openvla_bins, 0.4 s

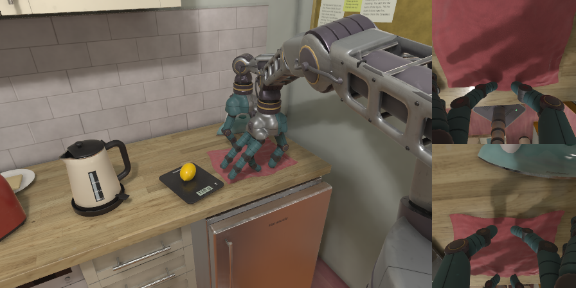R 118 -15 1258, 2 88 48, 93 -19 31, 34, tips 0 -32 232, 37 164 207, 0 30 234, -37 164 206. L 197 80 1089, 3 86 50, 93 -21 31, 35, tips 0 33 231, 37 -164 207, 0 -30 234, -37 -164 207. Camera 640, -3 -88 -48

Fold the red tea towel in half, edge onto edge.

129 130 129 128 128 128 43 128 128 128 128 128 128 128 128 128 128 128 128 128 130 129 128 128 128 44 128 128 128 128 128 128 128 128 128 128 128 128
